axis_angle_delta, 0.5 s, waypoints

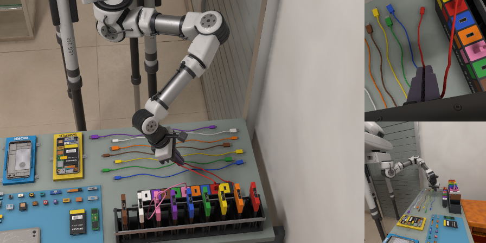R 689 91 100, 17 46 -87, 94 -35 0, 2. Base. Camera 1720 -283 1624, -60 22 -77, 31 95 3

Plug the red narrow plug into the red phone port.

position: -0.9 1.0 -1.8; rotation: -0.74 0.26 -0.62 6.3; gripper: 3.4
base: 0.0 0.0 0.0
